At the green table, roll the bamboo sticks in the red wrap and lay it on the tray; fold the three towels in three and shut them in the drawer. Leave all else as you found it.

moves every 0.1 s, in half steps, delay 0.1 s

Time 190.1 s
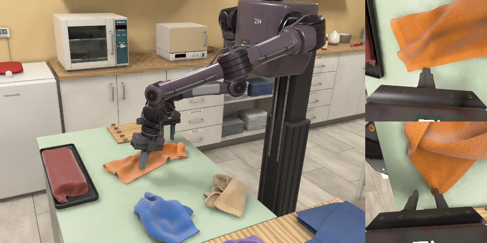C522 R487668606500600500412499452040e565613644 L468661531479597489587523543000e543559513

L557498574508500486500
L555498575507500484500e493504521
L555496575507500484500e491502524
L554496577508500486500e492508523
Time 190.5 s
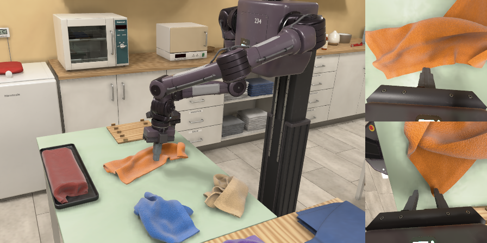C522 R487668606500600500412499452040e565613644 L480661548490599495589511545000e543559515

L555496575508500486500e493510521
L548502563507500487500
L532516536
L520528519
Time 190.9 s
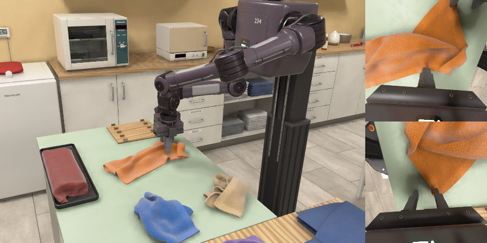C522 R487669606499600499412499452040e565613644 L491662563500600500589500545000e542561519

L517532514
L523524514
L534510513
L543502516e504496487
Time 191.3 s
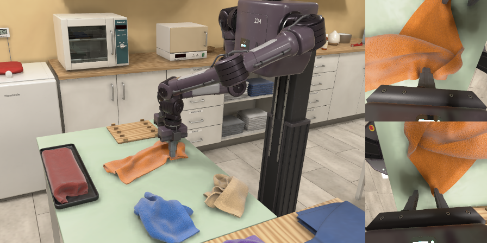C522 R487669606500600499412499452040e565613644 L495668566500600500589500545000e542565521

L546498516
L544498515
L546500513
L546500516
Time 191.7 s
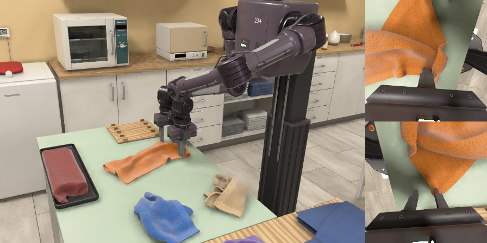C522 R487669606500600499412499452040e565613644 L505668570500600500589500545000e544565517

L546498516
L546498516
L546500516
L544500515
